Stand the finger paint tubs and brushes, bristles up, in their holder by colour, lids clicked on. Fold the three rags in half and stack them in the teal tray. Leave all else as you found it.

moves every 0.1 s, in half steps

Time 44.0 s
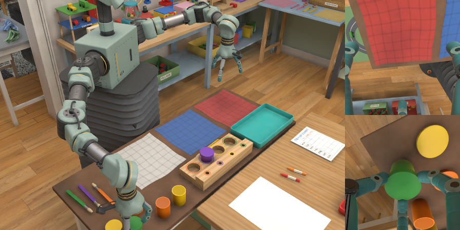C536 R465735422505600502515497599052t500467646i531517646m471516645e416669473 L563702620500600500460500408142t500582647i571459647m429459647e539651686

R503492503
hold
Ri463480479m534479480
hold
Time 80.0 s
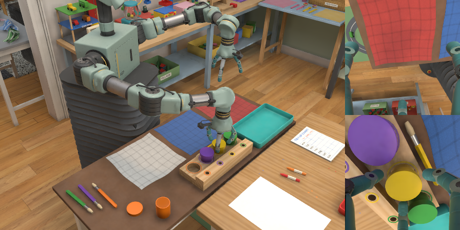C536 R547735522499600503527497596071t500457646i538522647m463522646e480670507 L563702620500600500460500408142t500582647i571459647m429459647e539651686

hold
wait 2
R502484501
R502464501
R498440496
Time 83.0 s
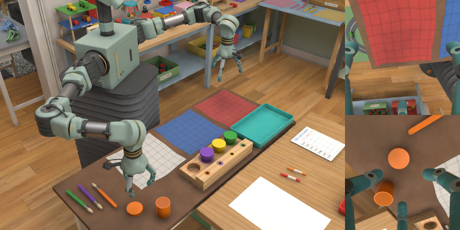C536 R465724452500600501527499596071t500457646i538522647m462522646e399665474 L563702620500600500460500408142t500582647i571459647m429459647e539651686

R485546484
R495544496
R500534500
R502520501
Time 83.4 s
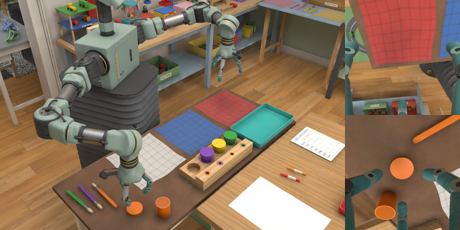C536 R462731450500600501527499596071t500457646i538522647m462522646e397667474 L563702620500600500460500408142t500582647i571459647m429459647e539651686

R502510501
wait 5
R504498501
hold
hold
hold
R502510501
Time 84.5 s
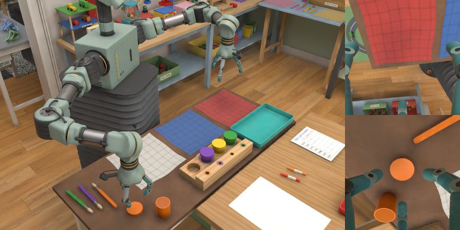C536 R462732450500600501527500596071t500457646i538522647m462522646e398667474 L563702620500600500460500408142t500582647i571459647m429459647e539651686

R502520501
R502528501e500502503
R503530503
R503528503
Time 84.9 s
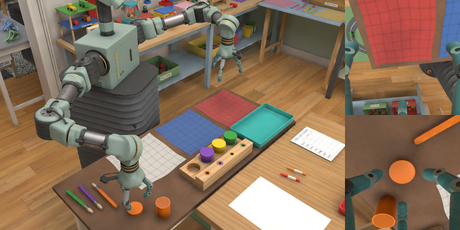C536 R462736450500600501527500596071t500457646i538522647m462522646e398668474 L563702620500600500460500408142t500582647i571459647m429459647e539651686

R503530503
R502530501
R502530501
R502528501
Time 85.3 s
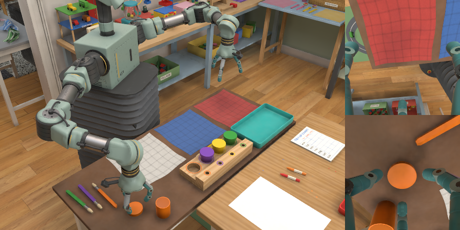C536 R462742450500600501527500596071t500457646i538522647m462522646e399669474 L563702620500600500460500408142t500582647i571459647m429459647e539651686

R503530503
R503530503
R503530503
R502526501
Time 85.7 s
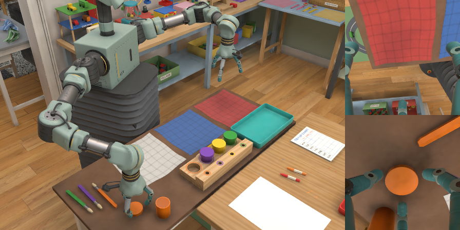C536 R462747450500600501527499596071t500457646i538522647m462522646e399670474 L563702620500600500460500408142t500582647i571459647m429459647e539651686

R502522501
R502514501
hold
hold
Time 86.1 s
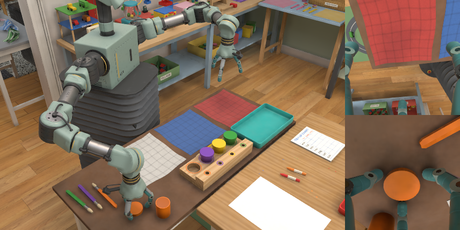C536 R462750450500600501527499596071t500457646i539522647m462522646e400671473 L563702620500600500460500408142t500582647i571459647m429459647e539651686

hold
Rt500508500i493496500m507496500
Rt500512500i490494500m510494500
Rt500511500i489494500m510495500
R502502501498500499500t500505500i495498500m504498500
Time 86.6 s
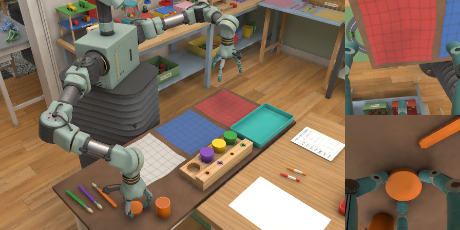C536 R462750450500600501527499596056t500466647i533519647m469518647e400671473 L563702620500600500460500408142t500582647i571459647m429459647e539651686

Rt500505499i492496498m507496499
R502502501t500517494i477487491m521487491
Rt500528488i465480482m534480482
Rt500529487i464480481m535479480
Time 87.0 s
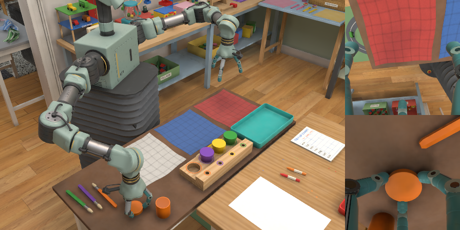C536 R462750450500600500527500596052t500468646i531518646m470517646e400671474 L563702620500600500460500408142t500582647i571459647m429459647e539651686

Rt500527488i466481482m534480481
Ri467481483m533481482
Rt500525489
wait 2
R502482501
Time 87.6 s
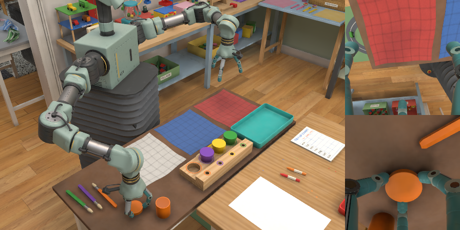C536 R462750450500600500527500596052t500468646i531518646m470517646e399671474 L563702620500600500460500408142t500582647i571459647m429459647e539651686

R502460501
R503432500
R504416501
R506406502
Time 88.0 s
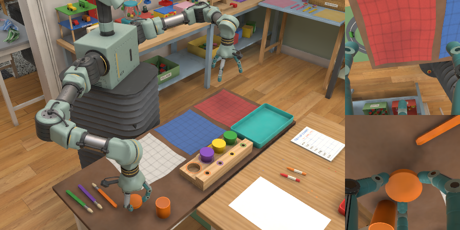C536 R462741450501600500527500596052t500468646i531518646m470517646e398669474 L563702620500600500460500408142t500582647i571459647m429459647e539651686

R509408502
R527424497
R549448492
R574474488e575476496
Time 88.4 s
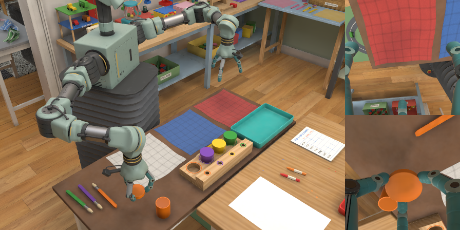C536 R467727449501600500527500596052t500468646i531518646m470517646e400666474 L563702620500600500460500408142t500582647i571459647m429459647e539651686

R590490485e592482498
R597496483
R595500485
R577510488
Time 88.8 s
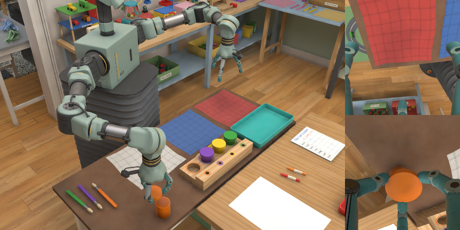C536 R483726446500600500527500596052t500468646i531518646m470517646e417663474 L563702620500600500460500408142t500582647i571459647m429459647e539651686

R558518492
R532524496
R517524499i467482484
hold
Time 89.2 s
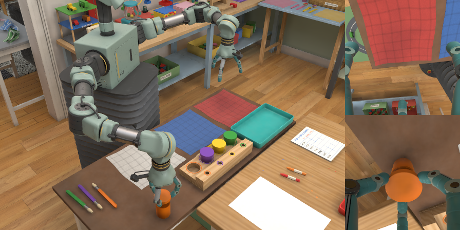C536 R488730445500600500527500596052t500468646i530518646m470517646e425664475 L563702620500600500460500408142t500582647i571459647m429459647e539651686

R504508501
hold
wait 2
R502506501
R502512501
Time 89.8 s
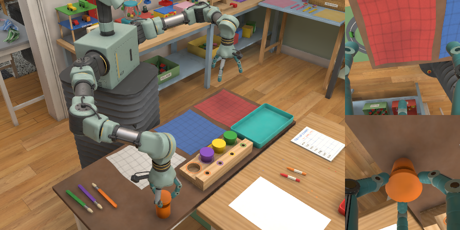C536 R489730445500600500527500596052t500468646i530518646m470517646e426665475 L563702620500600500460500408142t500582647i571459647m429459647e539651686

R502516501
R502516501
R502516501
R502516501
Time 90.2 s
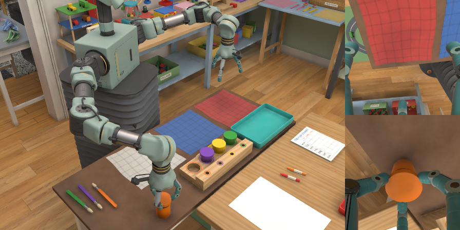C536 R489733445500600500527500596052t500468646i530518646m470517646e426666475 L563702620500600500460500408142t500582647i571459647m429459647e539651686

R502514501
R502512501
R502512501
R502512501
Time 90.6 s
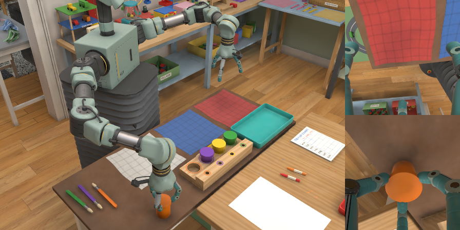C536 R489736445500600500527500596052t500468646i530518646m470517646e426667475 L563702620500600500460500408142t500582647i571459647m429459647e539651686

R502512501
R502510501
R502510501
R502510501
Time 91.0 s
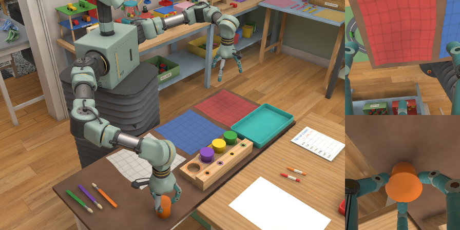C536 R489737445500600500527500596052t500468646i530518646m470517646e426668475 L563702620500600500460500408142t500582647i571459647m429459647e539651686

R502512501
R502516501
R502520501
R502522501
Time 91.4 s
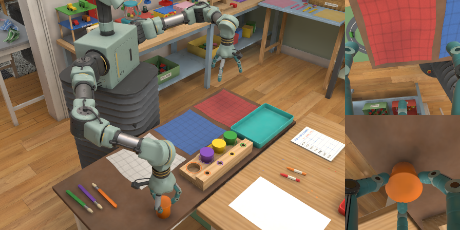C536 R489738445501600500527500596051t500469645i531518646m470517645e426669475 L563702620500600500460500408142t500582647i571459647m429459647e539651686

Ri467480483m533481482
Rt500526489i466480482
hold
Rt500527488i465480481m534481481
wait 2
R502514501
R502508501
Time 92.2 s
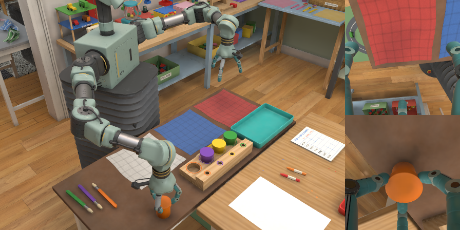C536 R489738445501600500527500596051t500469645i531518646m471517645e427669475 L563702620500600500460500408142t500582647i571459647m429459647e539651686

R502502501t500527488i464479481m535480481
R502496501
R502490501
R500484503
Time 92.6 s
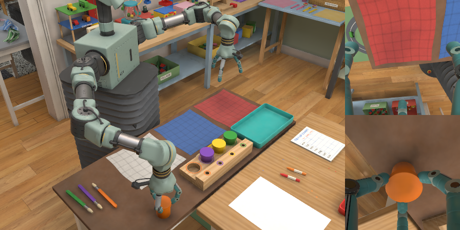C536 R489738445500600500527500596051t500469645i531518646m471517646e426668475 L563703619500600500460500408142t500582647i571459647m429459647e539651686

R500480503
R500480503
hold
R503492503
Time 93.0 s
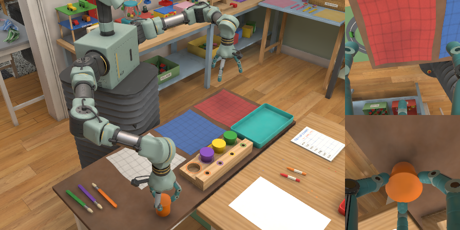C536 R488735445500600500527500596051t500469645i531518646m470517646e426667475 L563702620500600500460500408142t500582647i571459647m429459647e539651686

hold
hold
hold
R502480501
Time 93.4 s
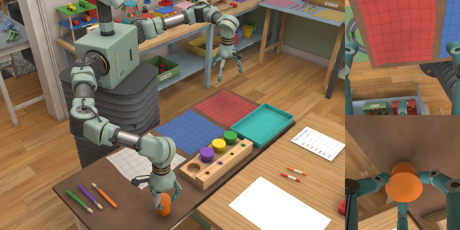C536 R489734445500600500527500596051t500469645i531518646m470517646e426667475 L563702620500600500460500408142t500582647i571459647m429459647e539651686

R502458501
R502430501
R503414505i465480481m534480481
R511412515
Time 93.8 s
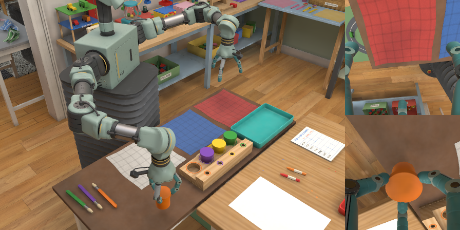C536 R489723445501600500527500596051t500469645i531518646m470517646e425662475 L563702620500600500460500408142t500582647i571459647m429459647e539651686

R521422531
R535450554
R548474576
R557492592
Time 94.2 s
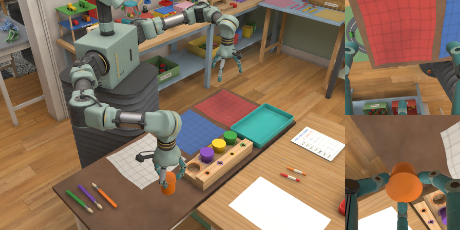C536 R494715455500600500527500596051t500469645i531518646m470517646e427657476 L563702620500600500460500408142t500582647i571459647m429459647e539651686

R561498598
R562500599
R561500598
R562500596
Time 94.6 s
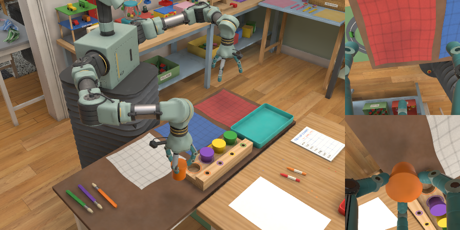C536 R504714471500600500527500596051t500469645i531518646m470517646e435657478 L563702620500600500460500408142t500582647i571459647m429459647e539651686

R562500596
R561500598
R559502597
R552510583
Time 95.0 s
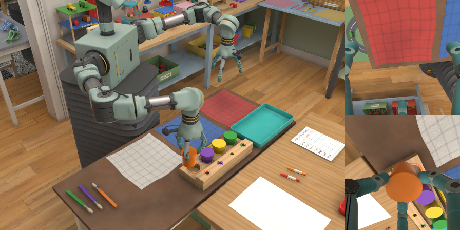C536 R514715488500600500527500596051t500469645i531518646m470517646e445657481 L563702620500600500460500408142t500582647i571459647m429459647e539651686

R543524567
R529538543
R516548524
R506546508
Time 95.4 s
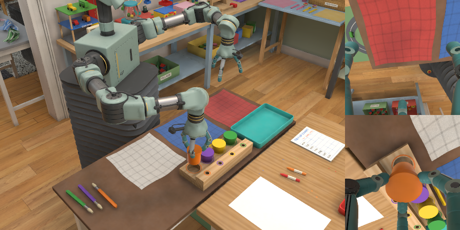C536 R519721495500600500527500596051t500469645i531518646m470517646e451660484 L563702620500600500460500408142t500582647i571459647m429459647e539651686

R503536503
R502520501
hold
hold
hold
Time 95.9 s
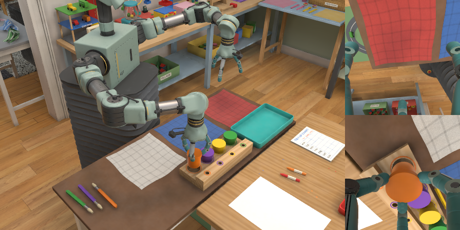C536 R519725495500600500527500596051t500469645i531518646m470517646e451663484 L563702620500600500460500408142t500582647i571459647m429459647e539651686

R503504500
R503510500
R503514500e494500498
R502514501e493504496
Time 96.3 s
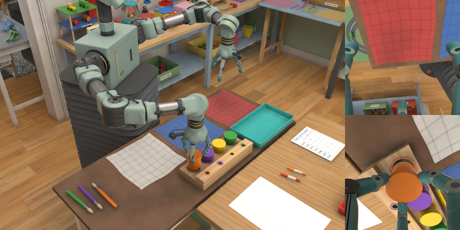C536 R519727495500600500527500596051t500469645i531518646m470517646e451664484 L563702620500600500460500408142t500582647i571459647m429459647e539651686

R502512501e497504497
R502512501
R502514501
R502514501
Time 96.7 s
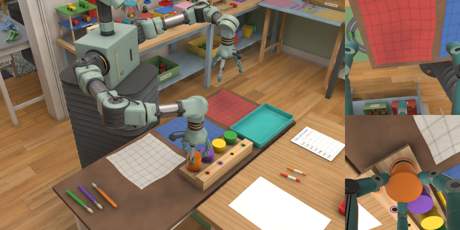C536 R519729495500600500527500596051t500469645i531518646m470517646e451665484 L563702620500600500460500408142t500582647i571459647m429459647e539651686

R502514501
R502514501
R502514501
R502514501
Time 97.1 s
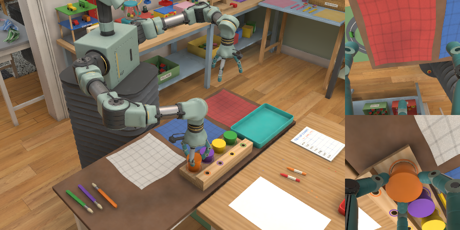C536 R519731495500600500527500596051t500469645i531518646m470517646e451666484 L563702620500600500460500408142t500582647i571459647m429459647e539651686

R502514501
R503514500
R503512500
R503512500
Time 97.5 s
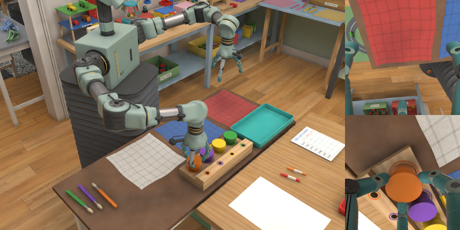C536 R519734495500600500527500596051t500469645i531518646m470517646e451667484 L563702620500600500460500408142t500582647i571459647m429459647e539651686

R502512501
R502514501
hold
hold
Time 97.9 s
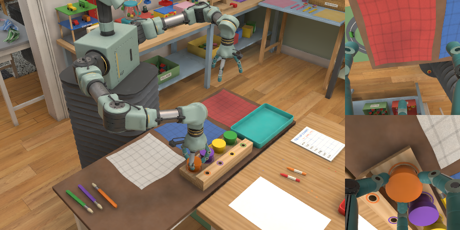C536 R519736495500600500527500596051t500469645i531518646m470517646e451669484 L563702620500600500460500408142t500582647i571459647m429459647e539651686

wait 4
R502502501
hold
hold
Rt500514496i481489493m519489493
Rt500501500i499500500m501500500
Rt500499500i501501500m499501500
Rt500498500i502501500m498501500
R502504501t500497500i502501500m498501500
Rt500491500i506503500m494503500
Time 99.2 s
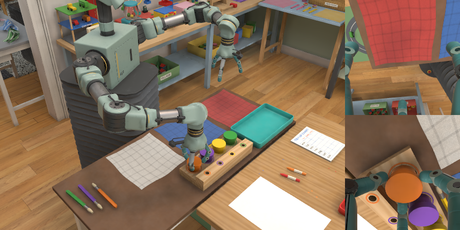C536 R519736495500600500527500596058t500465646i533520646m467519646e451669483 L563702620500600500460500408142t500582647i571459647m429459647e539651686

Rt500490500i507503500m493504500
Rt500492501i504502501m495503501
hold
hold
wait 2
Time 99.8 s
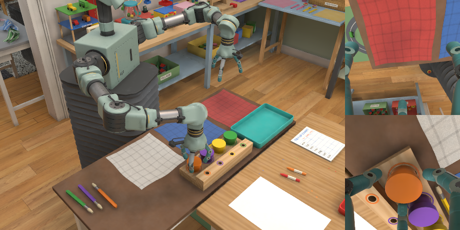C536 R519736495500600500527500596074t500455647i539522647m461522647e451669483 L563702620500600500460500408142t500582647i571459647m429459647e539651686

R502486501
R502470501
R499452502
R493446499500496500500
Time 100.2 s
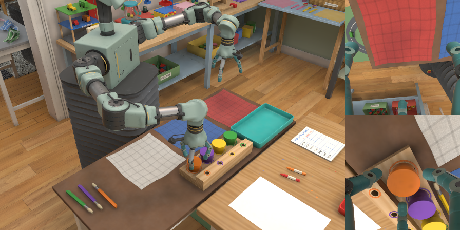C536 R519732495500600500527500596073t500455647i538522647m461522647e451667483 L563702620500600500460500408142t500582647i571459647m429459647e539651686

R479450497500492500500i501500500
R466458494500488500500
R456468493499486502500
R453474493500484503500
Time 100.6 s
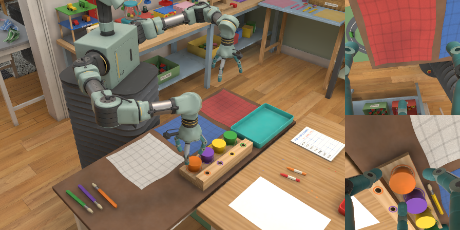C536 R513724494501600500520500598074t500455647i539522647m461522647e446662481 L563702620500600500460500408142t500582647i571459647m429459647e539651686

R457480494500484503500
R466486494502488501500
R481490497
R493496499
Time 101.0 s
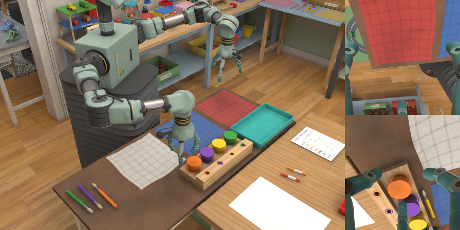C536 R507721493500600500514500599074t500455647i539522647m461522647e440660479 L563702620500600500460500408142t500582647i571459647m429459647e539651686

hold
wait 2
Rt500495501i505503501m495503501
Rt500484503i515509503m485509503
Rt500472502i525515501m475515501
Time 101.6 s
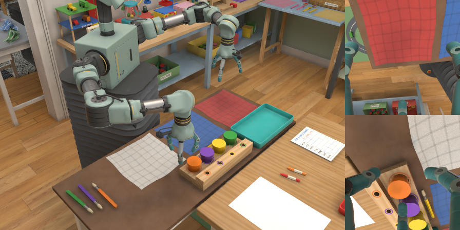C536 R507721493500600500514500599080t500452647i542524648m459524648e439660479 L563702620500600500460500408142t500582647i571459647m429459647e539651686

Rt500470499i526515498m474515498
Rt500481498m482510497
Rt500489497
Ri503502499
